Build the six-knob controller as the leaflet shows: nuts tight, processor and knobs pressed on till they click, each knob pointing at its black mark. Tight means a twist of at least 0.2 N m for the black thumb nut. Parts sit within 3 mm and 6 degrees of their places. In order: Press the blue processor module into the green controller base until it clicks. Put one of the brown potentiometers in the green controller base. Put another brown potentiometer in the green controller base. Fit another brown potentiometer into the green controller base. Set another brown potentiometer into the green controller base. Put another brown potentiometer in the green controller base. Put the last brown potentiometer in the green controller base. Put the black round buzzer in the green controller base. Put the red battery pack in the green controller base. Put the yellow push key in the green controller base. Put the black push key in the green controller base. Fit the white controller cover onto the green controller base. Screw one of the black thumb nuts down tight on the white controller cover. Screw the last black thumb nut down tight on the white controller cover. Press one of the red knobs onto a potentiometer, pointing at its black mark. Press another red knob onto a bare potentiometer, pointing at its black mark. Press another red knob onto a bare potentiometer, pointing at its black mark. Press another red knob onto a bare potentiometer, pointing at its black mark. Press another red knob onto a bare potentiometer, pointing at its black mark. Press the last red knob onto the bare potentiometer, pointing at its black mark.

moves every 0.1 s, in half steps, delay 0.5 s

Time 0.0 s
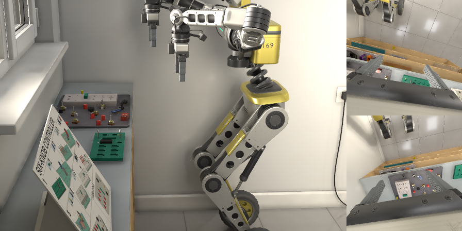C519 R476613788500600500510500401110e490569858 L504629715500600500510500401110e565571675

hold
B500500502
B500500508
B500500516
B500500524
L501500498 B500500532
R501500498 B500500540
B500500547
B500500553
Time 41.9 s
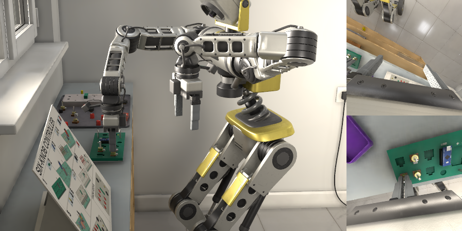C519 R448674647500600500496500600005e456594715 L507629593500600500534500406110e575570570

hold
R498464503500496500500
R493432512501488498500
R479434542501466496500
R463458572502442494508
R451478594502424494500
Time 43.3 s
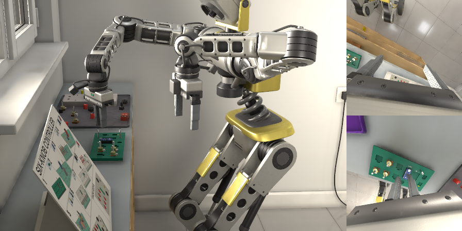C519 R434661675504600505425500566019e451589742 L507629593500600500534500406110e575570570

R440504603509412502500
R443508597507418503500
R448512591506426502500
R455526579506442502500
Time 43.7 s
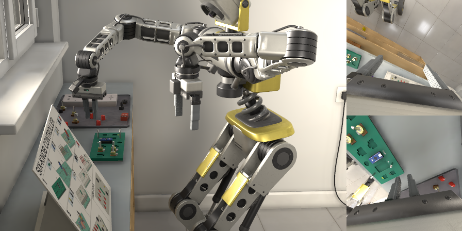C519 R422662698501599513400500506019e452589756 L507629593500600500534500406110e575571570

R464536561503460502500
R478526534502478501500
R492510514
hold
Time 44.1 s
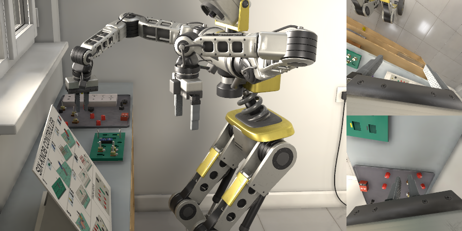C519 R409663720490598515416500446019e456591770 L507629593500600500534500406110e575571570

R500500500
hold
hold
R498524503
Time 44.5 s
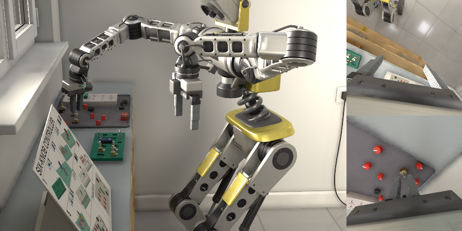C519 R403668731486598514432500426019e458594774 L507629594500600500534500406110e575571570

R495544503e496512492
R496536505
R499512502
R500502500
hold
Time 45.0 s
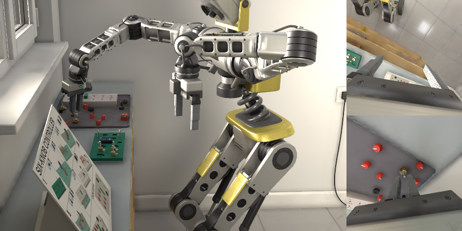C519 R403670731486598514432500427019e458594774 L507629593500600500534500406110e575571570

hold
hold
R500500500500500500481
hold
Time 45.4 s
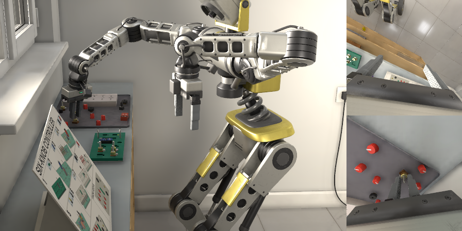C519 R402675732486598514432500427019e457596773 L507629593500600500534500406110e575571570

hold
hold
hold
hold
R504464495
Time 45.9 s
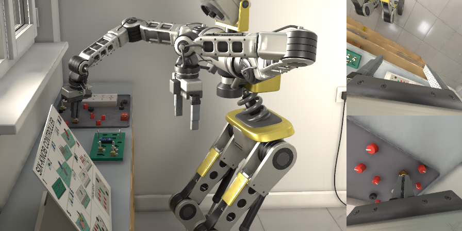C519 R402675732486598514432500427005e457596773 L507629593500600500534500406110e575571570

R513428487499504502500
R527420463499518502500
R544438438501532498500
R557460415501546498500
R566478404500554500500e480476435
R570492400500558500500
R572496397500560500500
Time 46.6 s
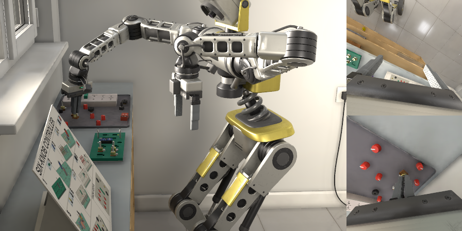C519 R404665730485598513430499429005e458591774 L507629593500600500534500406110e575571570

R572498397498562499500
R572498397498562499500
R572500397500560500500
R570502397500558500500
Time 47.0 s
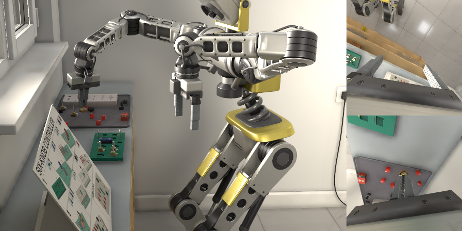C519 R417657711491598518410499457005e454586761 L507629593500600500534500406110e575570570

R565512406500550500500
R556524417498540499500e507514427
R540536440497526500500e507518447
R523546465499514502500e505522468
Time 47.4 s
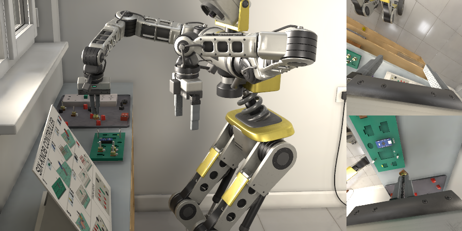C519 R432657688500598520400500501005e451587742 L507629593500600500534500406110e575570570

R510550485500506500500
R504546495
R500530500
R500512500
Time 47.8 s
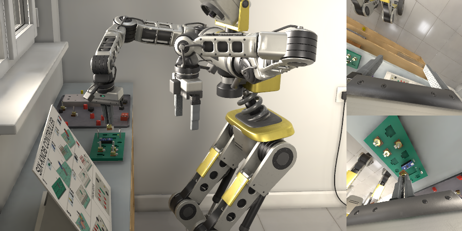C519 R445660669507598519406500535005e453590727 L507629593500600500534500406110e575570570

hold
R500500500
hold
hold
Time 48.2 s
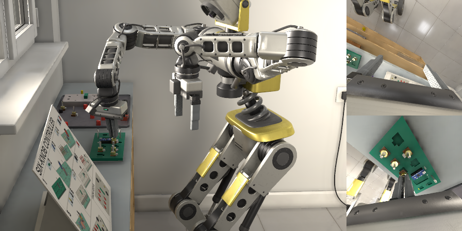C519 R448670666508598519408500539005e453595723 L507629593500600500534500406110e575571570

R500500500
R500502500
R500506500
R500508500
R500510500
R500512500
hold
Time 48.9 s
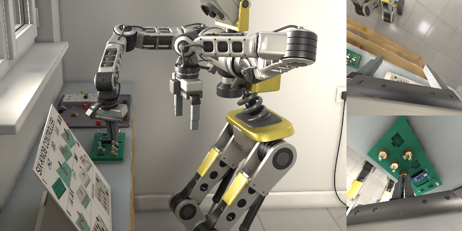C519 R447671666508598519408500538005e453595723 L507629593500600500534500406110e575571570

hold
hold
R500502500500500500510
R500502500500500500506
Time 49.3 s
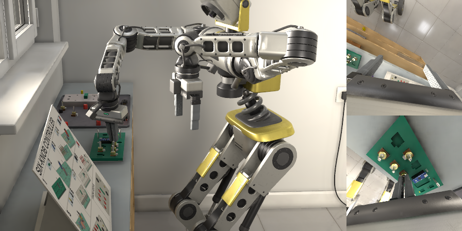C519 R448673666508598519408500539005e453596723 L507629594500600500534500406110e575571570

R500502500
hold
hold
hold
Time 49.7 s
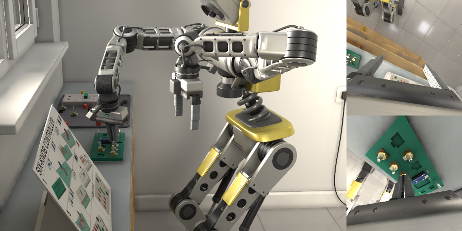C519 R448673666508598519408500538015e453596723 L507629593500600500534500406110e575571570

R498464506500498500500
R492432514500492500500
R475434544500474500500
R457458576500456500508
R444480596500442500500
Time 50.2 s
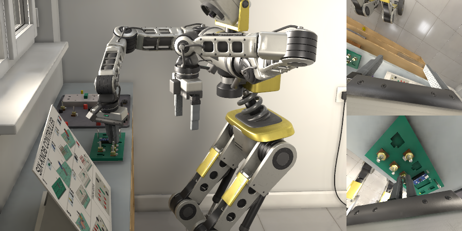C519 R448674666508598519408500538011e453596723 L507629593500600500534500406110e575571570

R439494605500434500500
R435500610501430498500e504490598
R435502610501430498500e511492598
R437504608500430500500e517500598
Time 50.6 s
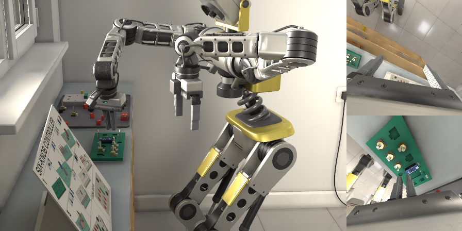C519 R442661675504598520402500521012e452589733 L507629593500600500534500406110e575571570

R437504608500430500500e524504598
R437504608502430501500e529508592
R438502607502430501500e534508586
R438502607500430500500e537508578
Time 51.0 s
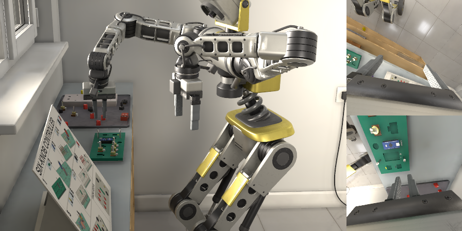C519 R429661698494598519404500471019e452587754 L507629593500600500534500406110e575571570

R438504607500432500500
R442508602500436500500
R447514596502442501500
R455526579502456501500
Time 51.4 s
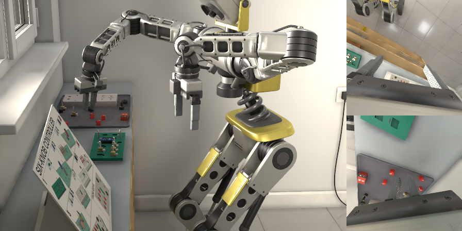C519 R416662722485598513432500427019e459588775 L507629593500600500534500406110e575570570

R464534558502470501500
R479526532500484500500
R493510512
hold
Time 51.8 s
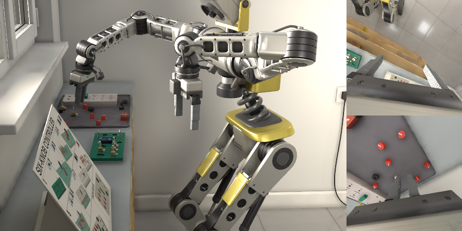C519 R403663744481598505473499404019e466592788 L507629593500600500534500406110e575571570

R498500499
hold
hold
R497522500
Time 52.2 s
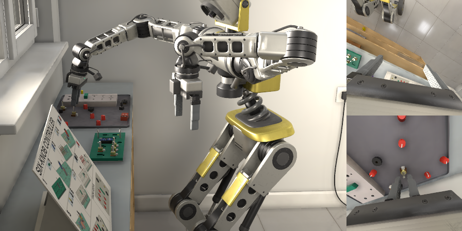C519 R398669752481598502487499401019e467595789 L507629593500600500534500406110e575571570

R494542501
R496536502
R497514500
R500502500
hold
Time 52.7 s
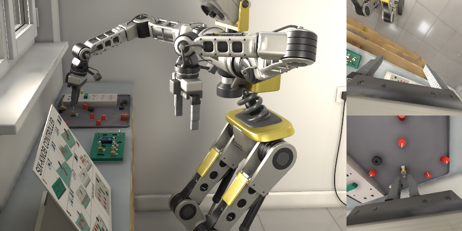C519 R398669752480598502486499401019e467595789 L507629593500600500534500406110e575571570

hold
hold
R500500500500500500481
hold
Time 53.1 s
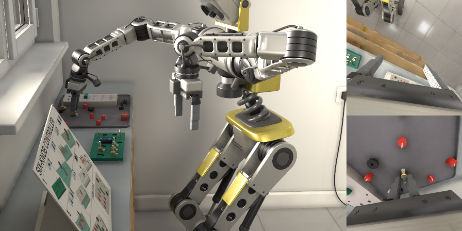C519 R397675753480598502486500401019e466597787 L507629593500600500534500406110e575571570

hold
hold
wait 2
R505462497
R513426487
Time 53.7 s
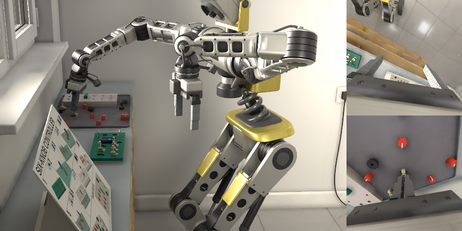C519 R397675753480598502486500401005e466597788 L507629593500600500534500406110e575571570

R524420458502498501500e506464502
R533440427501494498500
R540462399501492498500
R544480384501490498500
R545492377500490500500
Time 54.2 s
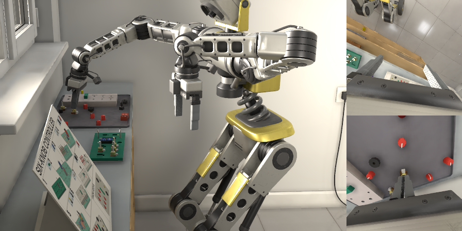C519 R398667751480598502486499401005e467595789 L507629593500600500534500406110e575571570

R546498375498490499500
R547500377498488499500e465486428
R547498377500488500500e467484420
R546498375500490500500e470488412
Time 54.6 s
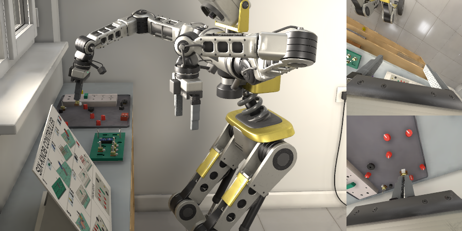C519 R406658731480598502492501400005e464589783 L507629593500600500534500406110e575571570

R545500377498490499500e475496406
R545498377498490499500e482496404
R547498377499488502500
R547498377499488502500
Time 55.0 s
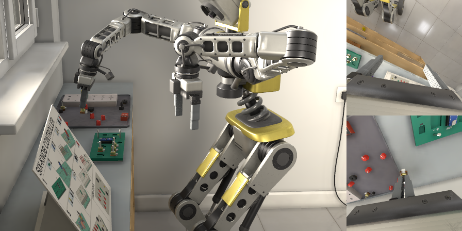C519 R416657704480598501500501400005e456586768 L507629593500600500534500406110e575570570

R546500378500490500500
R541510387500492500500
R537522399497492500500
R526536426497494500500
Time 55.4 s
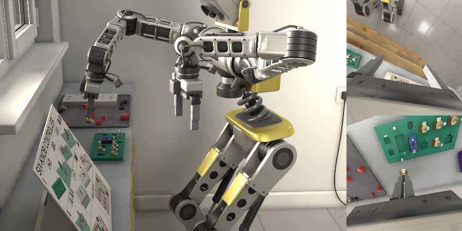C519 R426657677480598499508501400005e452585746 L507629593500600500534500406110e575570570

R517546453
R507550478
R502548494
R499532502
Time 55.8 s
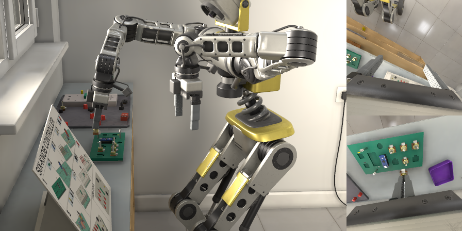C519 R435659653480598498514501401005e453589724 L507629593500600500534500406110e575570570

R499514502
hold
hold
hold
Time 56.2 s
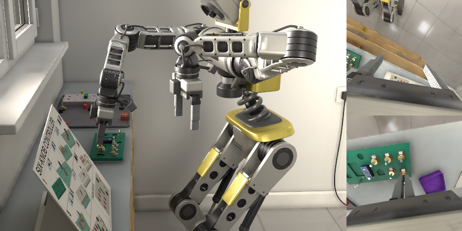C519 R437669646480598497516500401005e455595717 L507629593500600500534500406110e575570570

hold
R499502502500498500500
R499506502
R500508500
R500510500
R500510500
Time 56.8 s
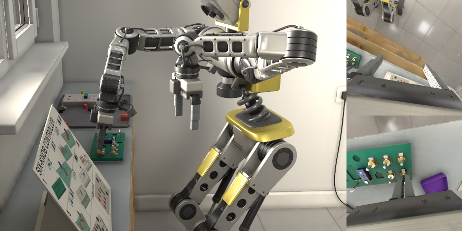C519 R437671646480598497516500401005e455596717 L507629593500600500534500406110e575571570

hold
hold
R500502500500500500510
R500502500500500500506
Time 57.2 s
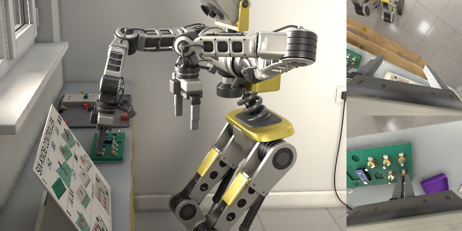C519 R437673647480598496516500401005e455597717 L507629593500600500534500406110e575571570

hold
hold
hold
hold
R498464506
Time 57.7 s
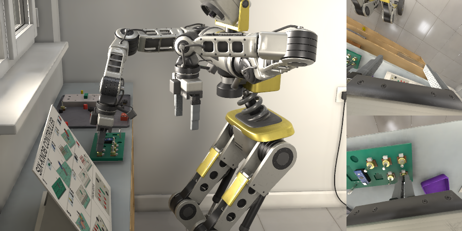C519 R437673647480598497516500401012e455597717 L507629593500600500534500406110e575571570

R492432517502502501508
R476434550499504504500
R464458584499506507500e485456580
R452480608499506507500
R450494617499508507500
R447502621499508507500
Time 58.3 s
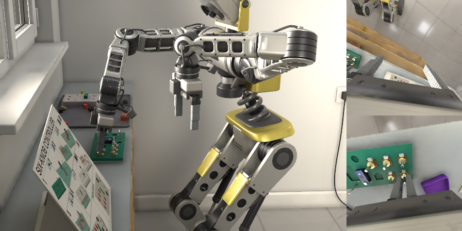C519 R437668647480598497516500401011e454593719 L507629593500600500534500406110e575571570

R447502621501508508500
R448500620501508508500
R448502620501508508500
R447502621499508507500
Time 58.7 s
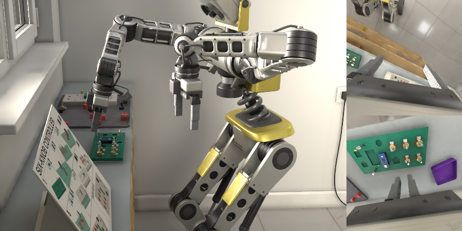C519 R429660666475597497512500401019e451586740 L507629593500600500534500406110e575571570

R447502621499508507500e533502590
R448502620500508510500e536506583
R448502620501508511500e537510573
R448502622501508508500e539512567
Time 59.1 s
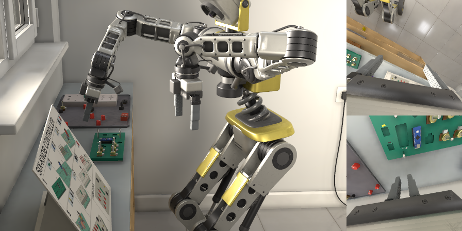C519 R418661692469595498506500400019e454587762 L507629593500600500534500406110e575571570

R447500621501508508500e538514558
R448502620501508508500e539518554
R448502620501508508500e533512542
R450506617501506508500
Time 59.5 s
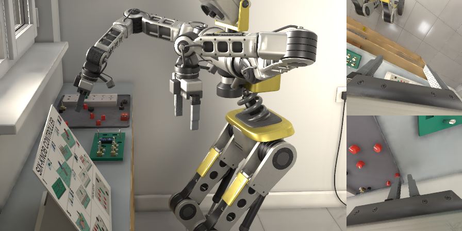C519 R406661719463593500501500400019e462588781 L507629593500600500534500406110e575571570

R452512608501506508500
R459526590501506506500
R466534568502504504500
R478524537
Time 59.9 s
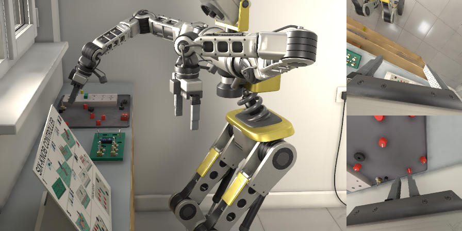C519 R395661745457590502495500400019e470591792 L507629593500600500534500406110e575570570

R490510512
hold
hold
R492524501
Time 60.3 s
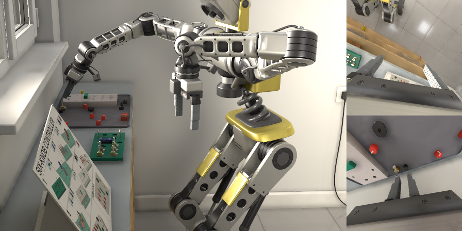C519 R386666767453588504491500400019e473595795 L507629593500600500534500406110e575571570

R486542502
R490536503
R496514502499500502500
hold
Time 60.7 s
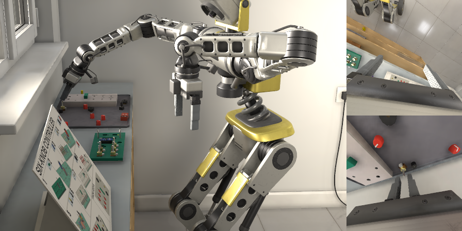C519 R384668770452588505490501400019e472595795 L507629593500600500534500406110e575570570

R500500500
hold
hold
R500500500500500500481
